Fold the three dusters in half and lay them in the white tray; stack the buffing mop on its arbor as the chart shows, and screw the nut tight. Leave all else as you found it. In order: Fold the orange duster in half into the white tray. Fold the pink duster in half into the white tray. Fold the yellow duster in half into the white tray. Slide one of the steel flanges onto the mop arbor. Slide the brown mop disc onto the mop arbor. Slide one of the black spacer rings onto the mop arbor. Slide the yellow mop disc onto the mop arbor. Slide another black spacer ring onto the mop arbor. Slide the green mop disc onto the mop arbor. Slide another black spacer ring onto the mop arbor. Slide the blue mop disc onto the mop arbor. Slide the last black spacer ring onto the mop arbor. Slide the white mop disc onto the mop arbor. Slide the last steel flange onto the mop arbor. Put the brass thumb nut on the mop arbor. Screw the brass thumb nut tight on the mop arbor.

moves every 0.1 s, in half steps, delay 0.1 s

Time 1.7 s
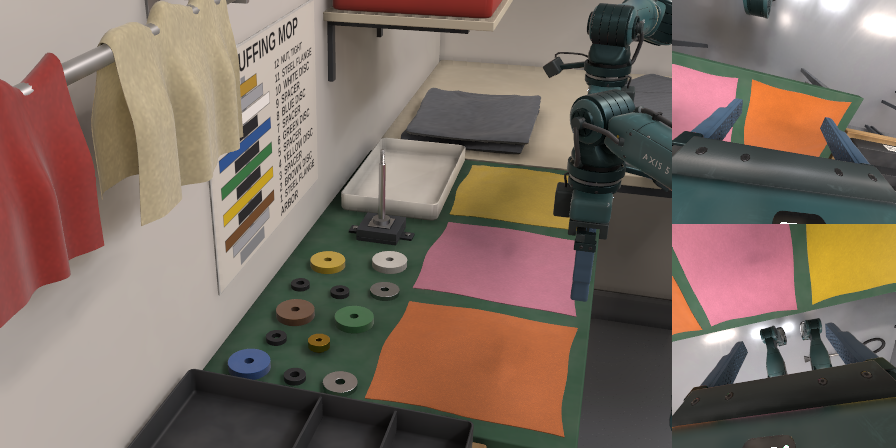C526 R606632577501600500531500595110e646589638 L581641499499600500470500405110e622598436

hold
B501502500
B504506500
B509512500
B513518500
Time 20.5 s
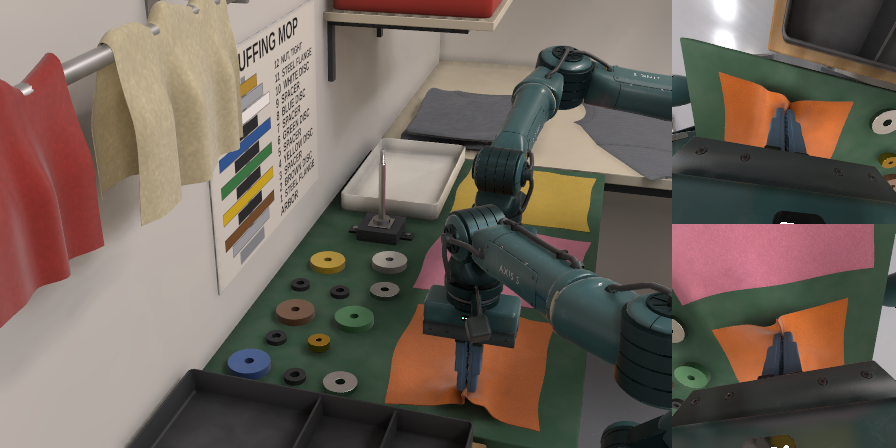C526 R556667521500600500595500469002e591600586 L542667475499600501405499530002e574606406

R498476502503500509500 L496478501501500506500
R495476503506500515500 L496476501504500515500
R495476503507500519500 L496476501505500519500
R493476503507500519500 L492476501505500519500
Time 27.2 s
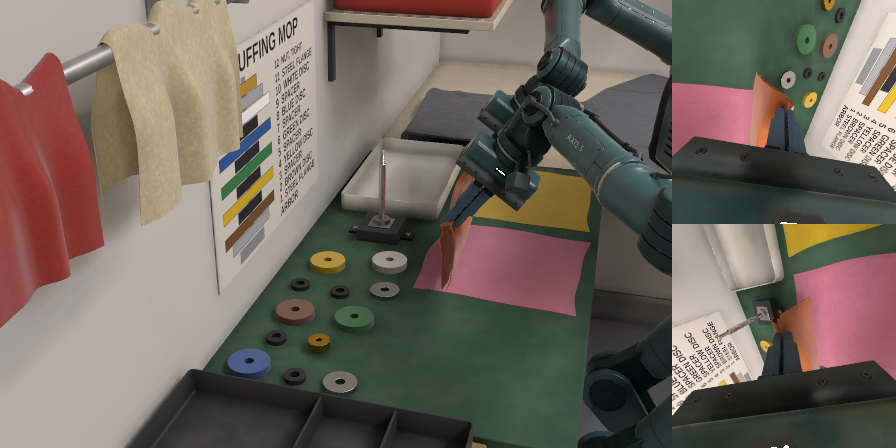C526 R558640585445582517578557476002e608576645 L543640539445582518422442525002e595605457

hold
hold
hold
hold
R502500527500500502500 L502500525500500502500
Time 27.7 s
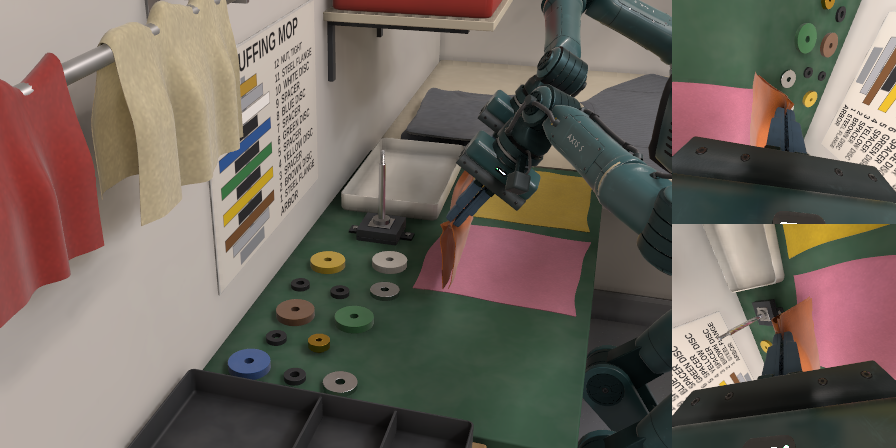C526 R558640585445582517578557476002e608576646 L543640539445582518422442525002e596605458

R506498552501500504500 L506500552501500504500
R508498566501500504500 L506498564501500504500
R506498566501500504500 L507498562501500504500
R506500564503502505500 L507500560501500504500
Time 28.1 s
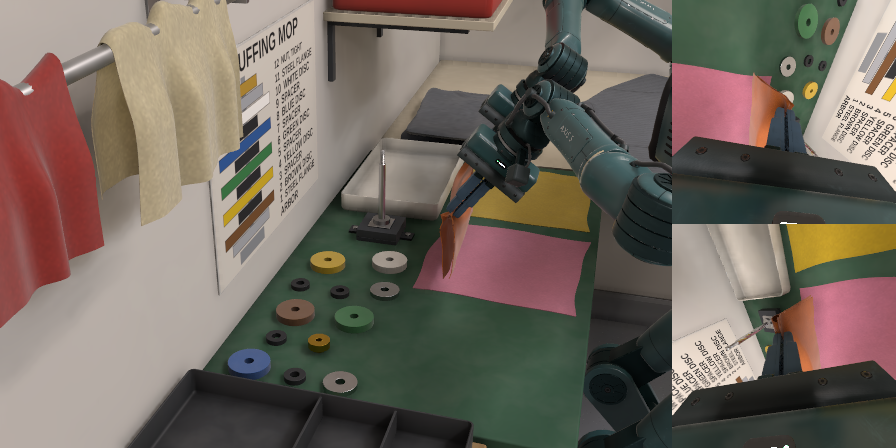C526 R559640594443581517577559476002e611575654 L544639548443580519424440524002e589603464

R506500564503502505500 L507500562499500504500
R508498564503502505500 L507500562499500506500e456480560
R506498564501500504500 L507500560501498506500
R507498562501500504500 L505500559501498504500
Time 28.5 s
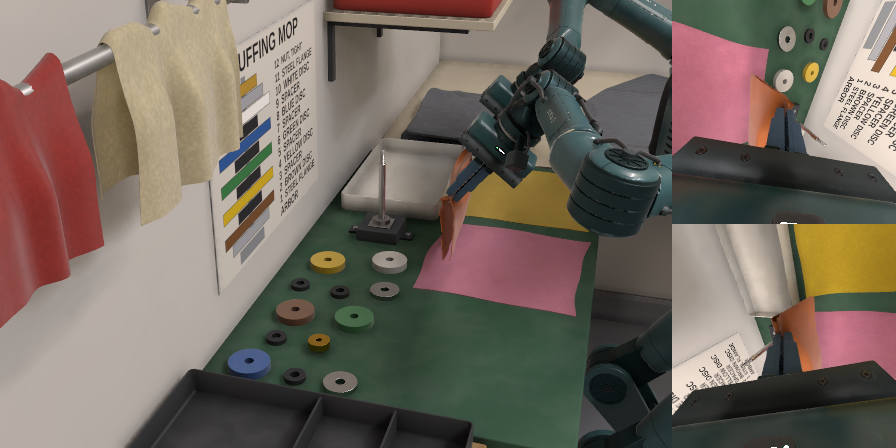C526 R560639608440578518574562476002e616575666 L546639562440578519426437524002e579599476

R506498564503502505500 L505500559501500504500
R506498564503502505500e539500547 L507500562501500504500
R506498564503500505500e543502549 L507500560499498504500
R506498564503500505500e543506547 L505500559499498506500
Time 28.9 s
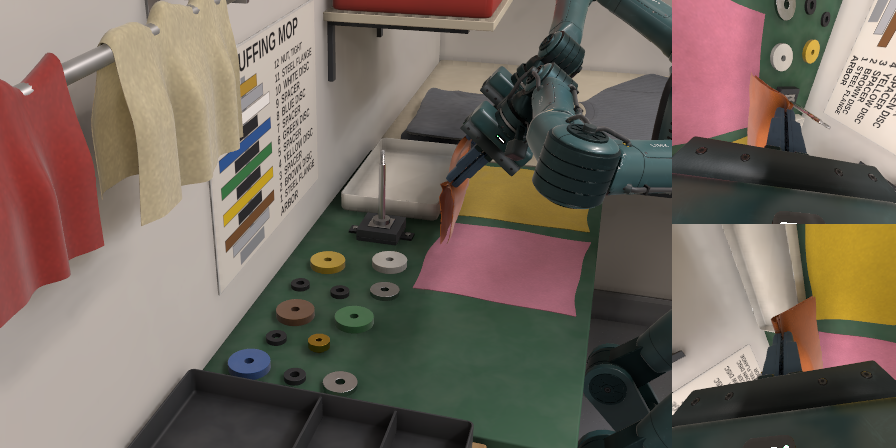C526 R562639621438576519572565477002e624576677 L547639575438576521428434523002e571597489

R506498564501502504500e545510547 L505500559501500506500
R506498564501502504500e546512543 L507500560501500504500
R506498566503502505500 L507500560499500504500
R506498566503500505500 L505500559499498506500
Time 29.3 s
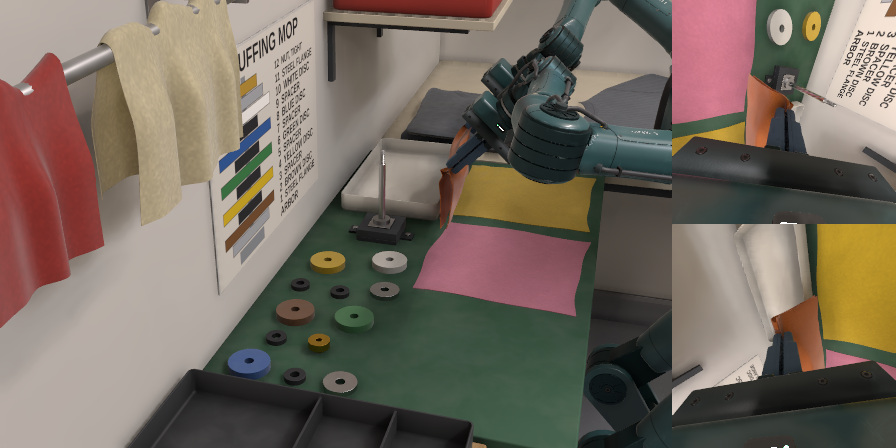C526 R563639635435573520570568478002e634579687 L549638589435573521430432522002e567596504

R506496566503500505500 L505500561501498506500
R506498564503502505500 L507500560501500504500
R506498564501502506500 L507500560501500504500
R506498566501502506500 L505500559501500506500e504492565
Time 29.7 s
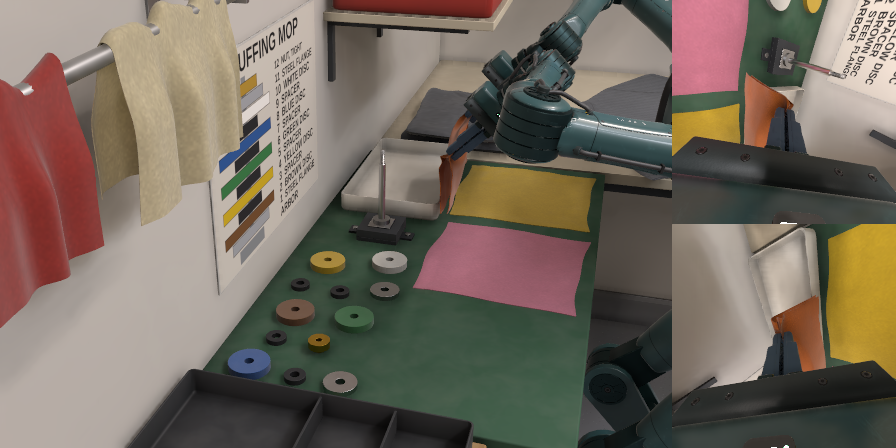C526 R565638648433571521568571479002e645583696 L550638602433571522433429521002e565595518

R506498566503502505500 L505500559
R506496566503500505500e555516521 L505500559499498504500
R505496561503500505500e552518518 L506500556501498504500
R504498539 L505500533
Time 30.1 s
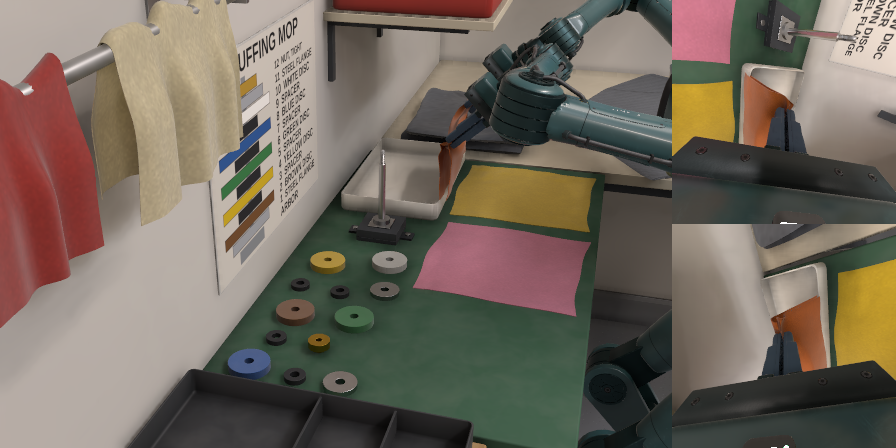C526 R566638662430568521565573480002e657588702 L552638616431568523435427521002e566594532

R502500516 L500502510500500502500
hold
R498498502500502500500
hold
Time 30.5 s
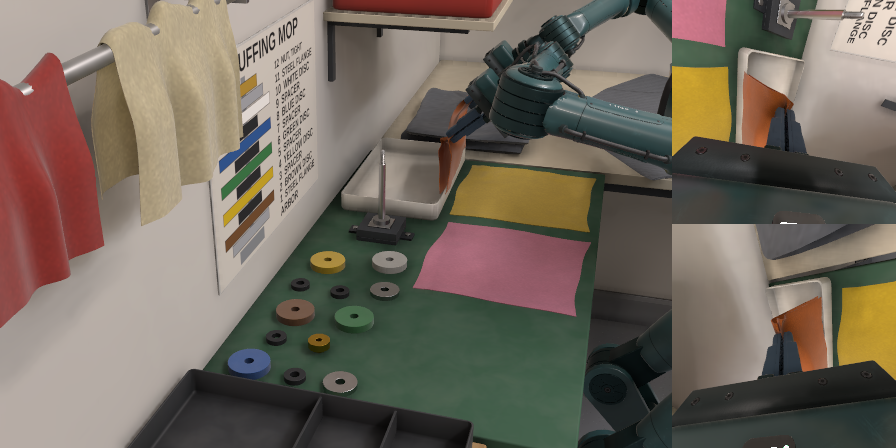C526 R567638666429567522564574480002e661590704 L552637620429567524436426520002e567594536

hold
hold
hold
hold
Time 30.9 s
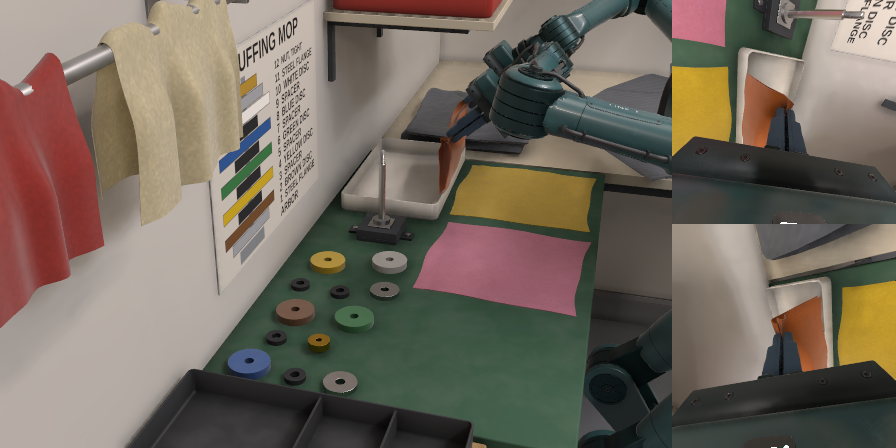C526 R567638666429567522564574480002e661590703 L552637620429567524436426520002e567594536

hold
hold
hold
hold
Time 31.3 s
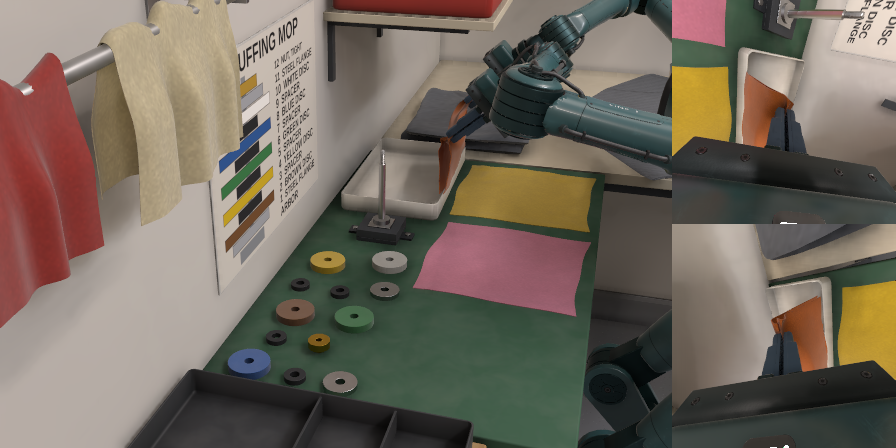C526 R567638666429567522564574480002e661590703 L552637620429567524436426520002e567594536

hold
hold
R481500507502502502500 L481502503498498502500
R464500513503502505500 L464504509499498504500
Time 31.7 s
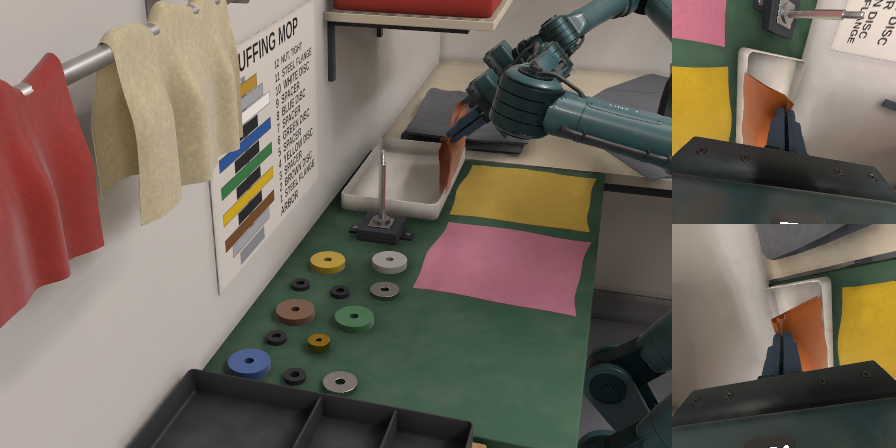C526 R567638666429567522564574480002e661590703 L552637620429567524436426520002e567594536

R457502516503500505500 L456506509499500504500
R457500516501500504500 L456504509501500504500
R457500516501500504500 L458504510501498504500
R457502516501502506500 L456506509499498506500
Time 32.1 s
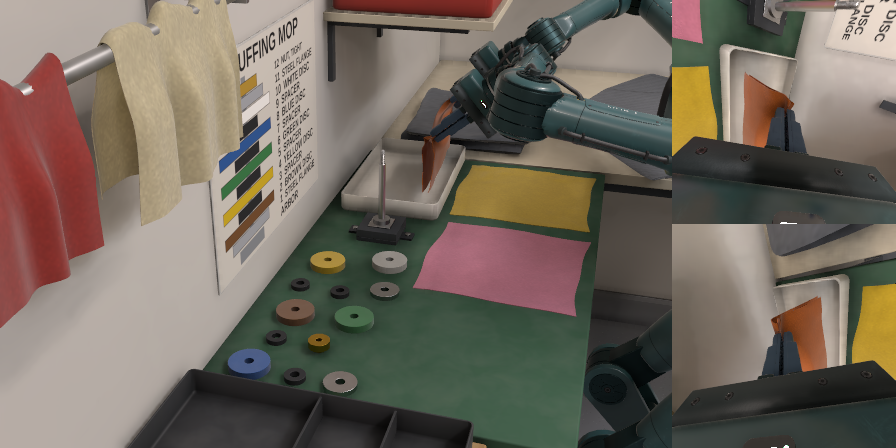C526 R559638669427565523562576480002e657590702 L544638623428565524438424519002e567596537

R457504516503502507500e475496492 L456506511499500506500
R457504516 L456506509501500504500
R457502514502500502500 L458508510
R457504514 L458508510
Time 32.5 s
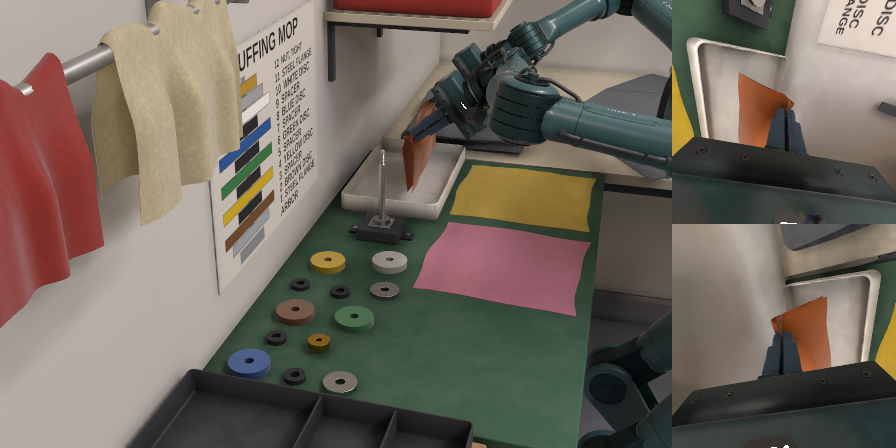C526 R550639672425562523559578481002e651590701 L535639626425562524441422519002e566598538

R457506516500500500500 L458508510498498500500
R457506516 L458510510e502504510
R457506514500502498500 L458512512498500498500e503502517
R457508514 L458510512
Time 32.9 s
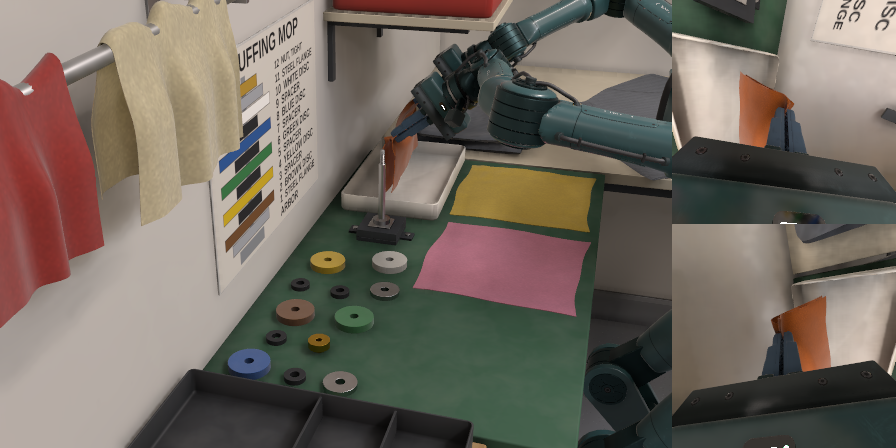C526 R541641675425562523560578481002e645590699 L527640628425562524441422519002e567599540

R457508514 L458512510
R457510514500500500500 L458512510498500498500
R457510514500500498500e469496481 L458512512
R461510514e471496481 L460512510
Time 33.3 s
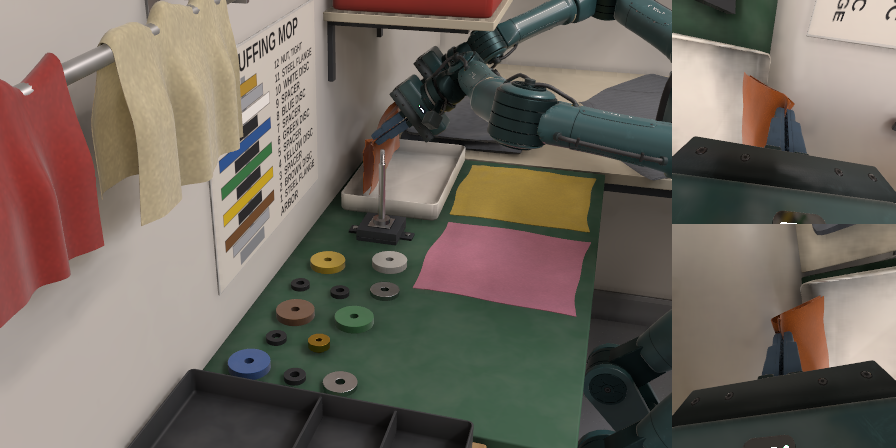C526 R532643677426563523560577481002e639591696 L518642631427564524439423520002e567601543

R474502508e481502489 L475508504
L490504500500498500500
R498498502
L500500498
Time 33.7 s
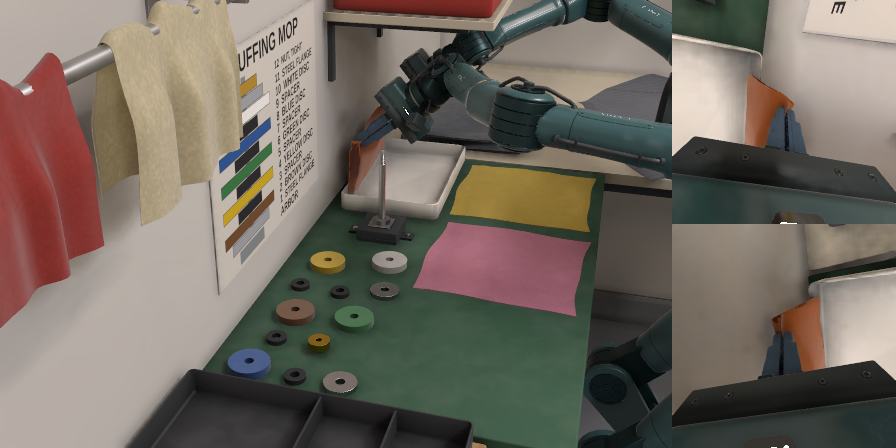C526 R527644679427564523561577481002e635591693 L512644633427564524439423519002e568603546

hold
hold
hold
hold
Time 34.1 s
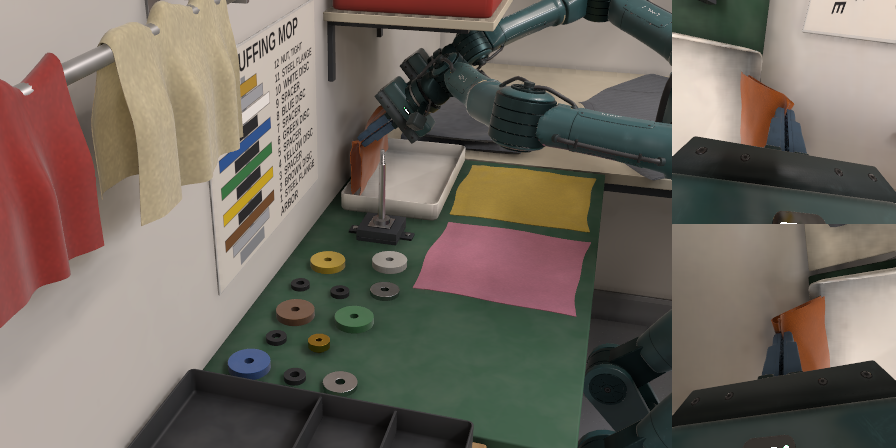C526 R527644679427564523561577481002e635591693 L512644633427564523439423519002e568603546

hold
hold
hold
hold
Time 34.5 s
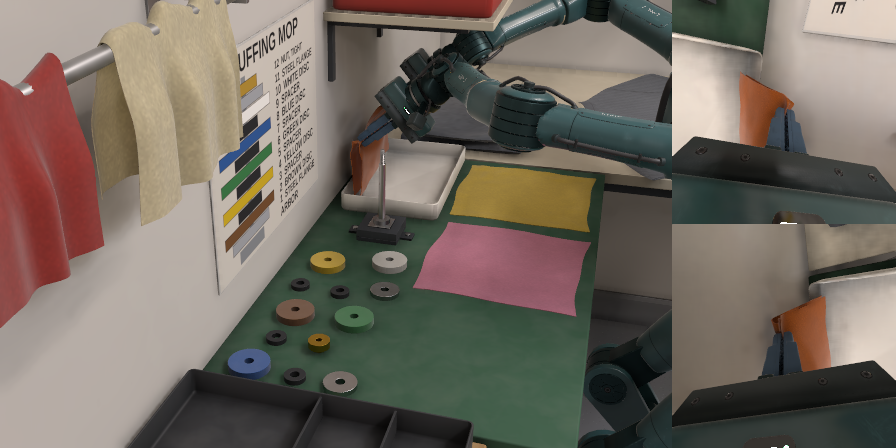C526 R527644679427564523561577481002e635591693 L512644633427564523439423519002e568603546

hold
hold
hold
hold
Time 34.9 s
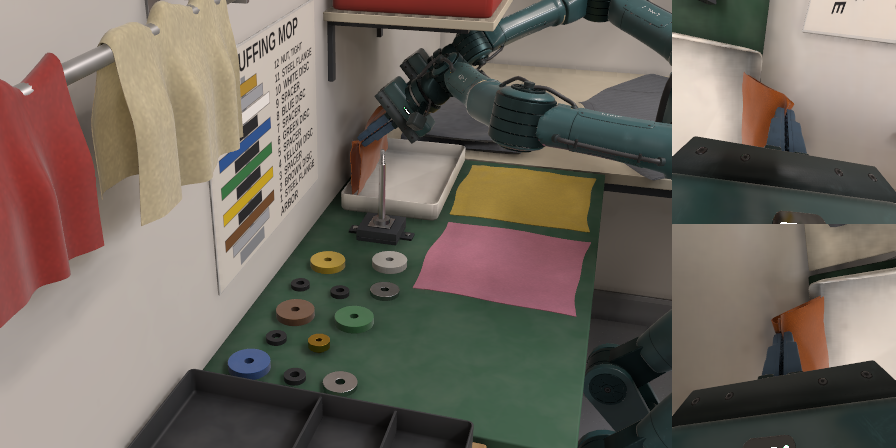C526 R527644679427564523561577481002e635591693 L512644633427564523439423519002e568603546

hold
hold
hold
hold
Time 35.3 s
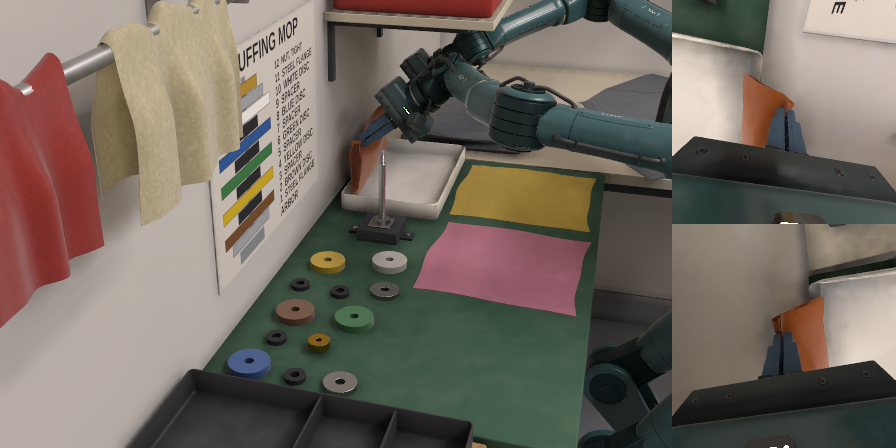C526 R527644679427564523561577481002e635591693 L512644633427564523439423519002e568603546

hold
hold
R504508501498500498500 L503510496498500498500
R508516499499500496500 L507518495497500495500
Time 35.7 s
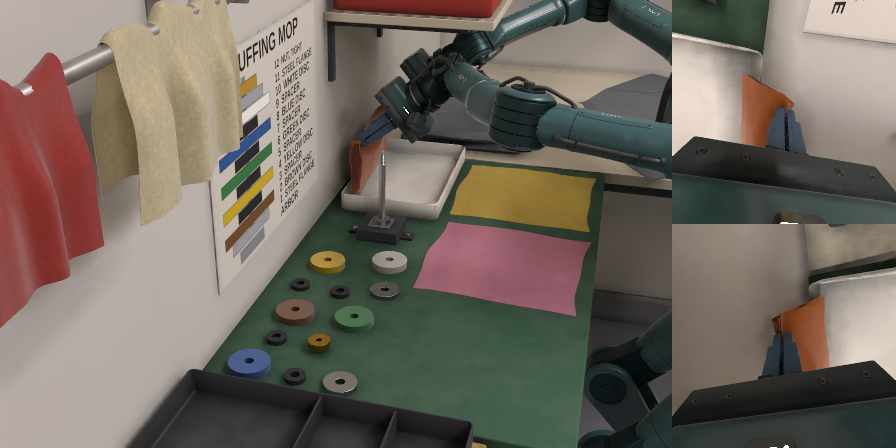C526 R527644679427564523561577481002e635591693 L512644633427564523439423519002e568603546

R510520498499502494500 L511522494497500493500
R510520498497502493500 L511522494497498493500
R513520496497500493500 L511522492497498493500
R515518496499500494500 L515522494497500493500
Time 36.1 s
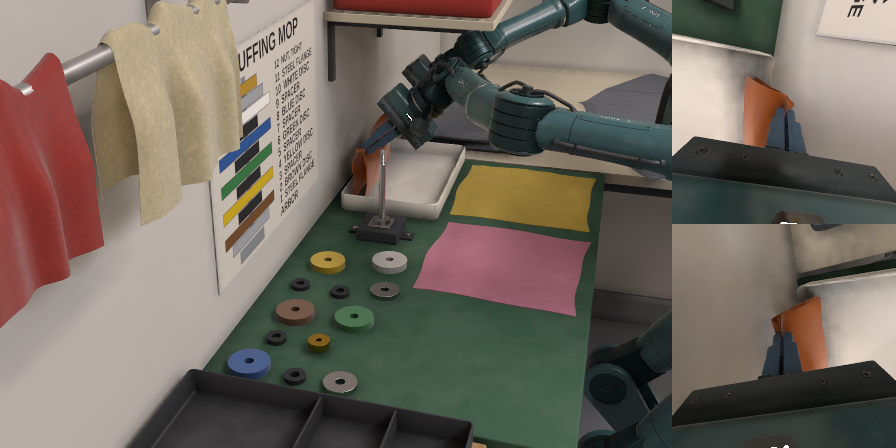C526 R530648678430568522565573479002e635592694 L515648632430568522435426520002e568605546

R517518497499500492500 L517520493497500491500
R517520495498502490500 L518520491496498489500
R519520495496502487500 L520520491496498487500
R521518493496500487500 L522520491496500487500
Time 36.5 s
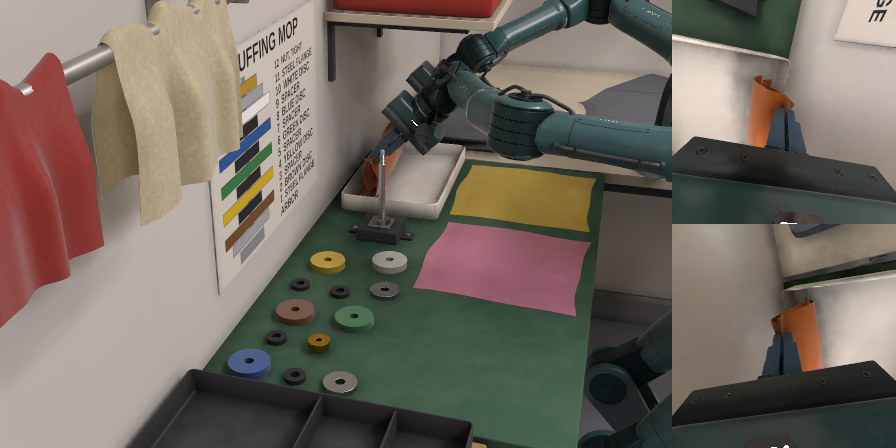C526 R533652677435573521569569478002e635592694 L519652631435573521431431522002e567606545

R523518493496500487500 L522520489496500489500
R525518494496500487500 L524520490494500487500
R525520494496500487500 L524522490494500487500
R523520493496502485500 L524522490494498485500
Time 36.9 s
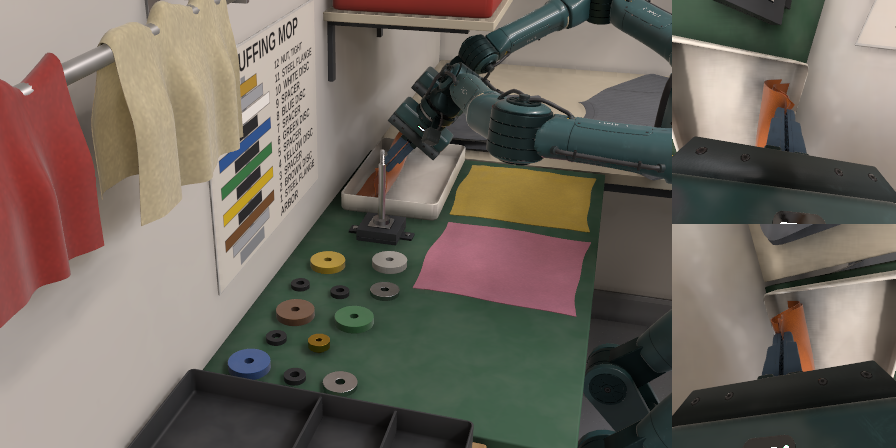C526 R538656675441579518575561476002e636592695 L524656629442579519425439524002e567607544

R525524494496502485500 L524522490494498485500
R526524492496500485500 L526524490494500485500
R527522494497500483500e498496498 L526524490494500485500e500502500
R525520494497500483500e498494498 L524522490494500485500
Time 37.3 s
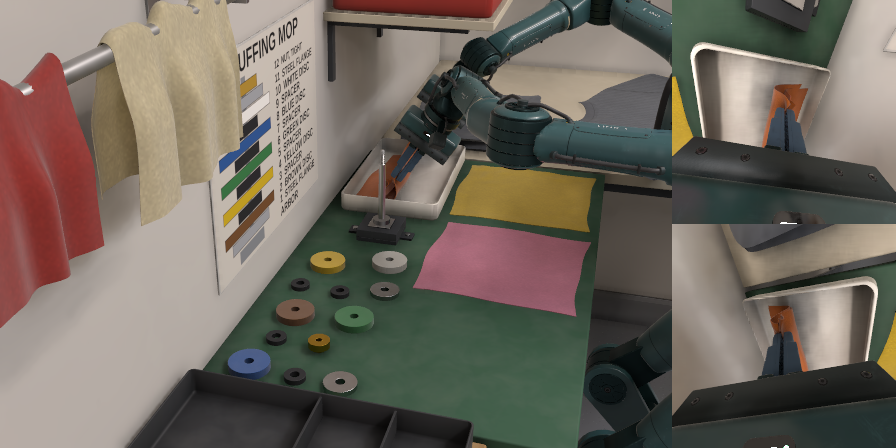C526 R544661674450585515581552474002e637593695 L529661628451585516419448526002e567609544

R521518493496500485500 L522520489494500487500
R519520495496500487500 L522520491494498487500
R519518495498502490500 L520520491496498487500
R519518495498502490500 L517518493496500489500
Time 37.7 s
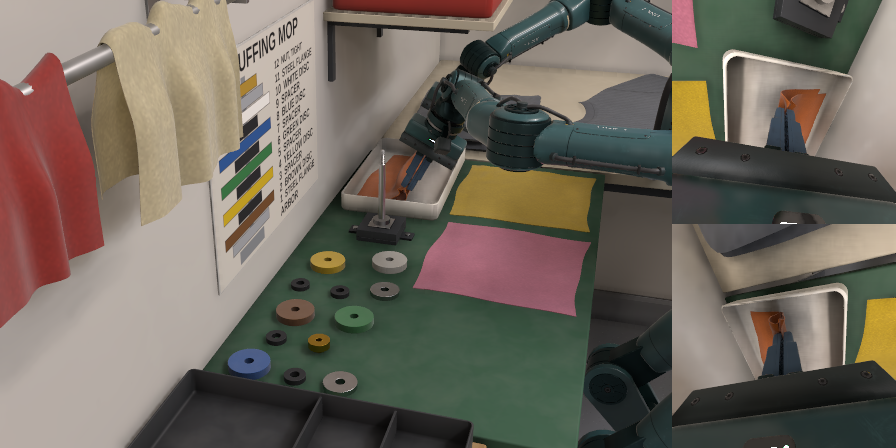C526 R549665672459590512586543473002e636593695 L534665626459590513414457527002e567610544

R517516497498500488500 L517518493496500489500
R515516496496500487500 L517518493494500489500
R515516496496500487500 L515516492494500487500
R513514496498500490500 L513514494496500489500
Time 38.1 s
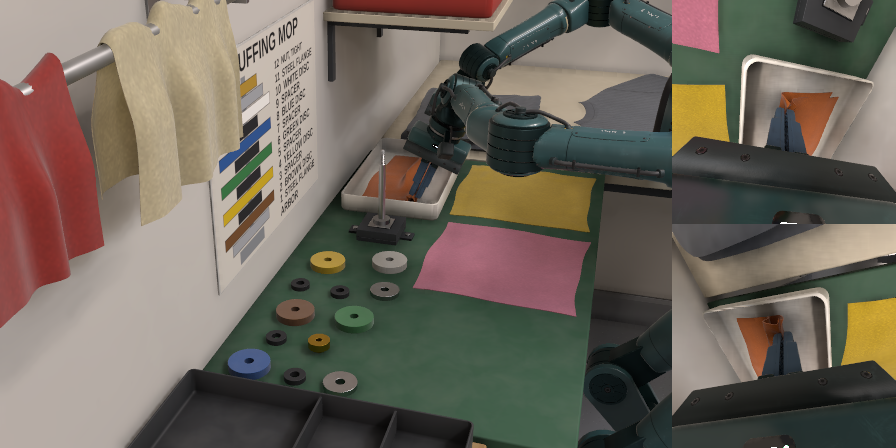C526 R552669671466594510589535472002e636594695 L538669625467594511411465529002e567612544

R508508499499500494500
L503504496498500498500
hold
L498502498
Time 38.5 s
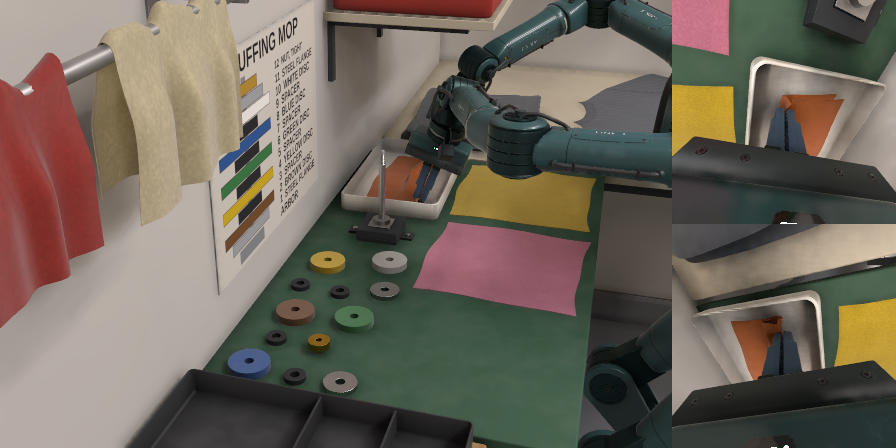C526 R554670670470595509591531472002e635594695 L539670624470595510410469529002e567613544

R500500500500502498500 L498502498
R502500500499502494500 L503502496497498495500
R504502499498500490500 L507504495496498489500
R508502499498500488500 L507504495496500487500
R508502499498500488500 L507504495496500487500
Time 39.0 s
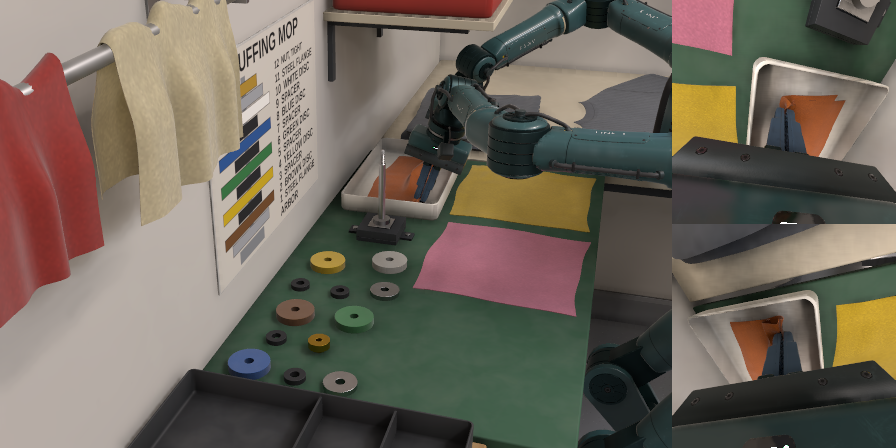C526 R555670670474596508592527471002e635595694 L540670624474596509408472529002e567613545

R508502499498500488500 L509502495494500487500
R509504497498500490500 L509504495494500489500
R504502499497500491500
hold
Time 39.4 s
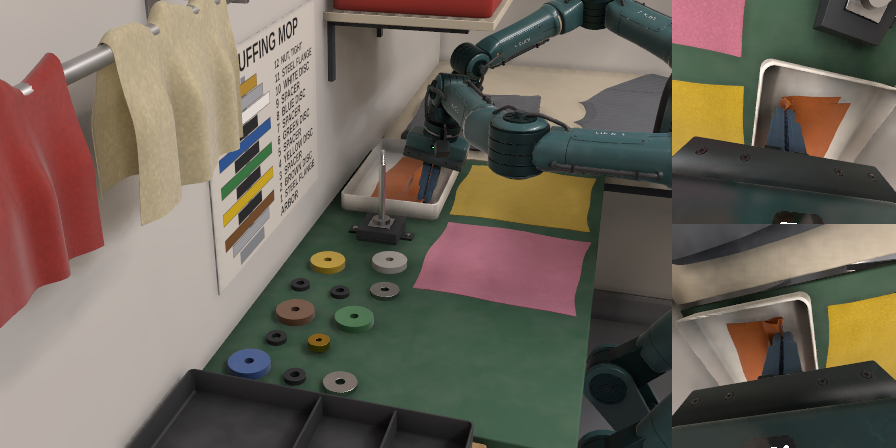C526 R557671670481598505594519471002e633595693 L542670624482598506406481530002e568614547

hold
hold
R500502502502500500518 L500502498498500498518
hold
